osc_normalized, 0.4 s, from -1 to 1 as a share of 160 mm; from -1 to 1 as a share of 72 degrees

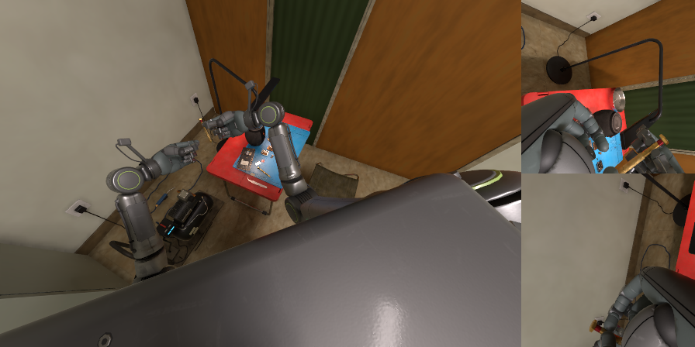R 612 18 377, -6 100 0, 76 5 -64, 0, tips 21 45 128, 23 64 130, 8 54 75, -12 52 67, -26 49 61. L 579 39 336, 7 -100 2, -80 -4 60, 11, tips 21 -35 128, 21 -75 130, 7 -52 87, -12 -48 78, -25 -47 71. Camera 119 -23 804, 49 -18 -85, -33 -94 0

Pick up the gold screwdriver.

[0.000, 0.000, 0.000, 0.000, 0.000, 0.000, 1.00, 0.000, 0.000, 0.000, 0.000, 0.000, 0.000, 0.000, 0.000, 0.000, 0.000, 0.000, 0.000, 0.000, 0.000, 0.000, 0.000, -0.081, 0.004, -0.026, 0.010, 0.028, 0.81, 0.000, -0.007, 0.002, 0.001, -0.012, 0.005, 0.000, 0.000, 0.000, 0.000, 0.000, 0.000, 0.000, 0.000, 0.000]
